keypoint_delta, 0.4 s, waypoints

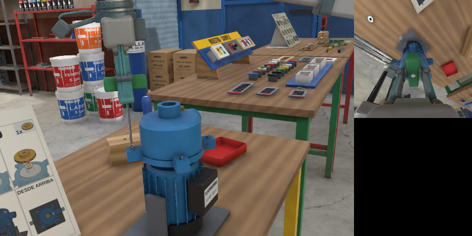R -101 141 590, 2 100 2, -22 -1 98, 20. Base. Camera 451, -2 31 95, 100 5 0

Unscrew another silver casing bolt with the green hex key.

R499508501490500507513500491 B500500500
